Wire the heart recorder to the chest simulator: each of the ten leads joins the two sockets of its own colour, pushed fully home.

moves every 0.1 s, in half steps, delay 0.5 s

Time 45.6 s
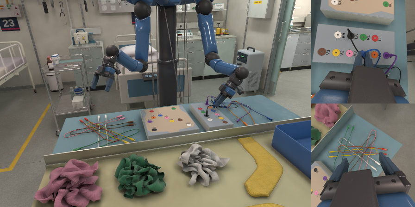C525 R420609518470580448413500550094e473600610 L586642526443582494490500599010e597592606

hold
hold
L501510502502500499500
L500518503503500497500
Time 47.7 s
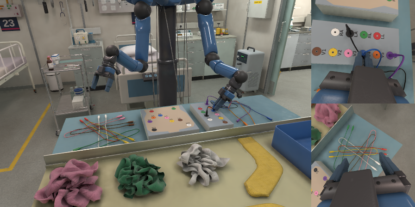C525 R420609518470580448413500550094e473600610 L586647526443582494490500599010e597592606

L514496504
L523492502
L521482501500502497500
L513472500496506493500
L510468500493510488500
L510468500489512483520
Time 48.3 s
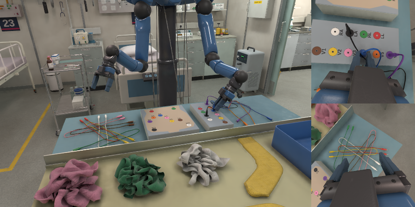C525 R420608518470580448413500550094e473600610 L587647527443582494490500599020e597592607

L512468498487516477500
L512470498484518474500
L513470494484520474500
L513470494484520474500
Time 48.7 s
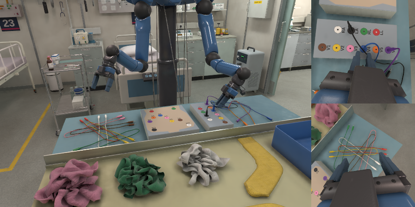C525 R420609518470580448413500550094e473600610 L591643527446584494493503600020e598592606

L512468493483518473500
L511468491483518473500
L510468487484520474500
L509468482484520474500
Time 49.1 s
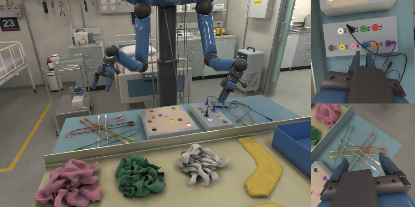C525 R420609518470580448413500550094e473600610 L594636526461591490507514599023e596593608

L509472477483518473500
L507478474483518473500
L503488469484518474500
L501498466484518474500
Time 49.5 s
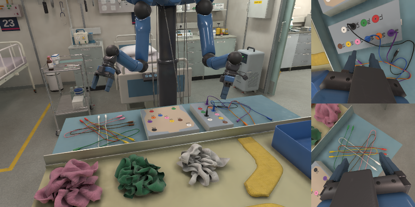C525 R420609518470580448413500550094e473600610 L596629525478596482525523594040e593594610

L501510466483518473500
L500518469483520473500
L501522473483520473500
L503524475483518473500
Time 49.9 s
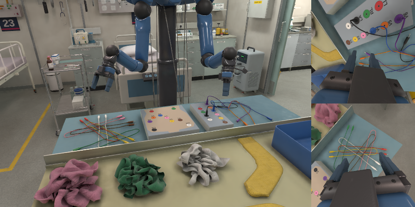C525 R420609518470580448413500550094e473600610 L598623519495596472544527586040e591594610

L502526477484518474500
L503528482484518474500
L505526483483520473500
L506528485483520473500
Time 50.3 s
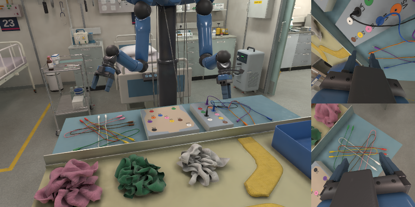C525 R420609518470580448413500550094e473600610 L598625512508592462559527576040e588595611

L506528485481518474500
L508528488481518474500
L510526490483520473500
L512526493484518474500
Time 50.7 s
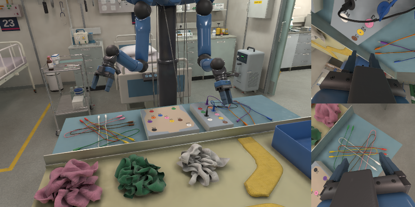C525 R420609518470580448413500550094e473600610 L599632507521582447576520562040e586596616

L513526494485516479500
L516526497489512483500
L510514500494508489500
hold
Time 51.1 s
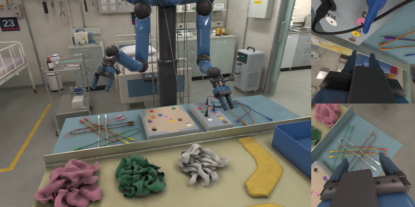C525 R420609518470580448413500550094e473600610 L601638504528569433588510547040e585598622

hold
L500500500
hold
L510500502
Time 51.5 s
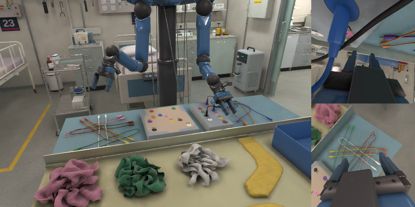C525 R420609518470580448413500550094e473600610 L604644502530558424593500537040e586599626

L528502506
L540506508
L543508509
L543510509500498500500
L543510509
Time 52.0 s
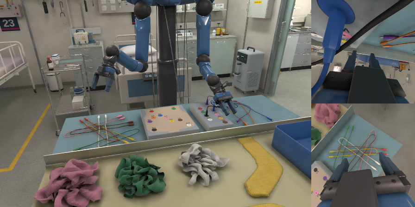C525 R420609518470580448413500550094e473600610 L604644502530557424593500536040e586599626

L542512507
L539516507
L531512506
L515506503
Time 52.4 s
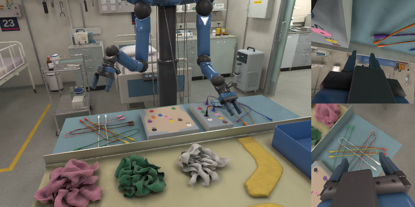C525 R420609518470580448413500550094e473600610 L612645504530557424593500536040e587599628

hold
hold
hold
hold
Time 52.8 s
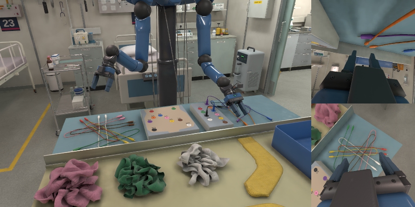C525 R420609518470580448413500550094e473600610 L621648506530557424593500537040e589599627

L504508489504498502486
L511514478508498504500
L511518476509496505500
L509524480509496505500
L506528485508496504500
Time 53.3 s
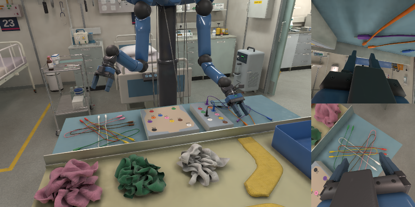C525 R420609518470580448413500550094e473600610 L622649506530557424593500537040e589599627

L503528495508496504500
L500522500507498502500
L500514500503500500500
L500506500
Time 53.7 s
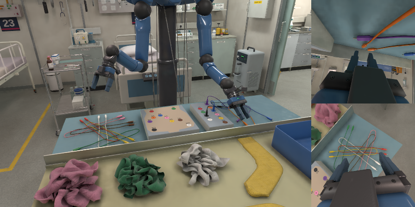C525 R420609518470580448413500550094e473600610 L624652501530562428592501539026e590598621

hold
hold
L500500500500500500474
hold
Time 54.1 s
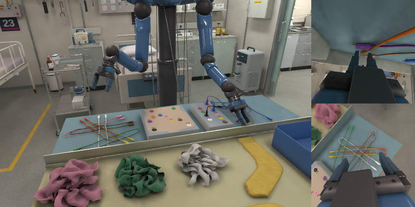C525 R420609518470580448413500550094e473600610 L625658500530567432591500541026e592596615

L500498500
hold
hold
hold
hold
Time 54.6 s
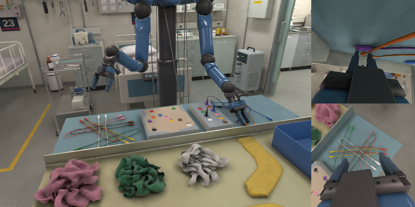C525 R420609518470580448413500550094e473600610 L625659500530567432591500541024e592596615

hold
L498482501500498503500
L498464501499496506500
L497452505502492512500
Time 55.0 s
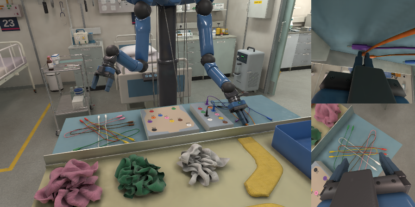C525 R420609518470580448413500550094e473600610 L625659500530567432591500541010e592596615

L494448508502486519500
L490446510502480524500
L489446512503478526500
L486448514504478527500
L484448515503478529500
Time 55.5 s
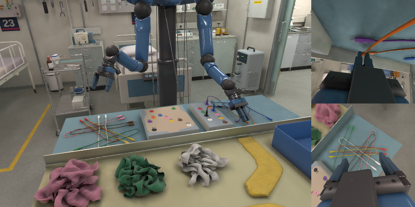C525 R420609518470580448413500550094e473600610 L625653500530568433590503543010e591596616

L481450518503480529500
L480450519506480529500
L476452522506478529500
L475454523506478529500
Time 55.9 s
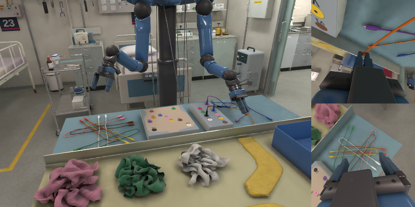C525 R420609518470580448413500550094e473600610 L622641503526574438581518556010e591597618

L472458526506480529500
L470460530507480528500
L467462532507480528500
L464464532508480529500
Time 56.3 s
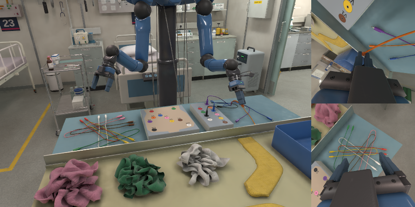C525 R420609518470580448413500550094e473600610 L618630507518581444565533569010e591597617

L462470536508480529500
L461476537508482529500
L458482540511482530500
L456488541511482530500
